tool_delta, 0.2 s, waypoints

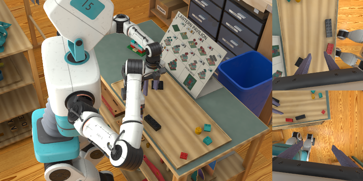R 19 1083 940, 0 100 0, 25 0 -97, 128. L 109 1292 1307, 0 100 0, -78 0 -63, 56. Base. Camera 2146, 2 70 71, 100 -3 0

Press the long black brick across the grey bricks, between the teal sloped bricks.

R500500500500500500500 L544531502500501501500 B500500500
